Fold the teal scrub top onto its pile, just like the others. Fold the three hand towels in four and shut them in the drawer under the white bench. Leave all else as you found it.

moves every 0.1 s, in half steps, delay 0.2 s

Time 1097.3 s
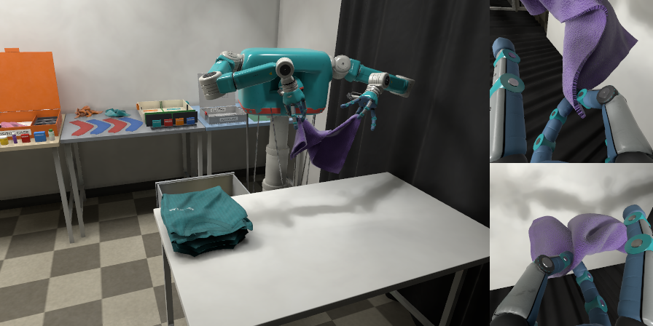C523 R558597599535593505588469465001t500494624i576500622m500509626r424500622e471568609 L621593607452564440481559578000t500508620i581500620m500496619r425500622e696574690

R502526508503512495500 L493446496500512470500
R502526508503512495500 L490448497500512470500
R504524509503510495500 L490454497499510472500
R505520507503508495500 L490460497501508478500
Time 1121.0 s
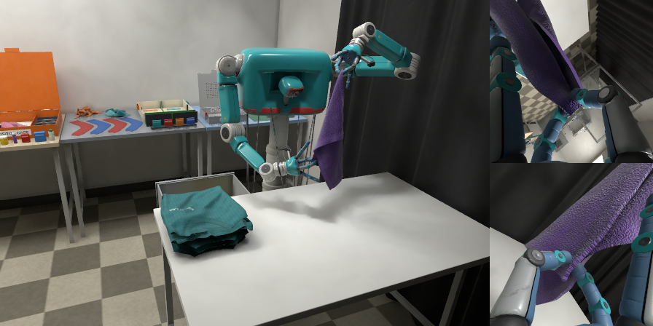C523 R581646609594468489488500401001t500491620i591500613m500506619r409500613e491634668 L597550606451567444569490428000t500508620i583500619m500497618r425500622e682548659

Rt500517488m500476481r506500504
Ri498500501r506500504
Ri495500503r506500503
Ri494500503r505500503
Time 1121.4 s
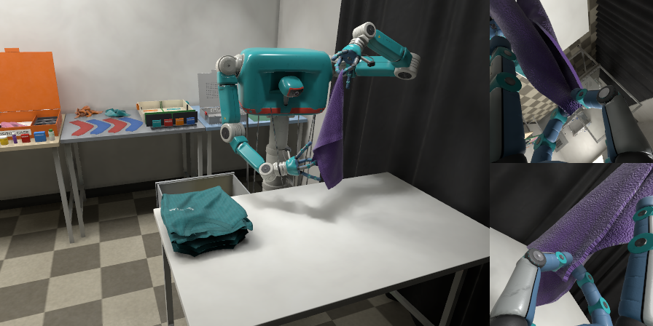C523 R581646609594468489488500401000t500493620i585500617m500505619r415500617e491634668 L597550606451567444569490428000t500508620i583500619m500497618r425500622e682548659

Rr504500502
Ri496500502r504500502
Ri496500502
Rr503500501
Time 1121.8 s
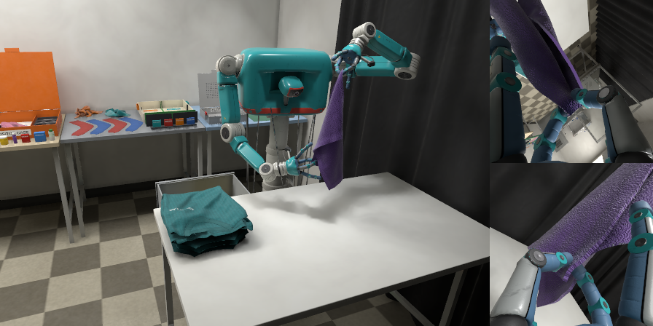C523 R581646609594468489488500401000t500493620i578500621m500505619r423500621e491634668 L597550606451567444569490428000t500508620i583500619m500497618r425500622e682548659

Ri497500501r502500501
Rr502500501
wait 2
R498498499 L504498502502496501500
R495496497499498502500 L507500504503492504500
R490494493500496504500 L513502505504486505500
